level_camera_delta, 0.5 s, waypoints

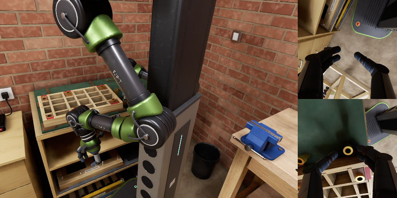R -113 593 1061, 0 100 0, 37 0 -93, 46, tips 0 -32 146, 12 31 147, -12 31 147. L -223 678 603, -18 98 10, 85 21 -49, 32, tips 0 25 145, 12 -24 146, -12 -24 146. Base. Camera 1513, 3 49 87, 100 -7 0

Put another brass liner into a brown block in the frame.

R499521500500500500483t500509500i500491500m500491500 L500500500t500500500i500500500m500500500 B500500500
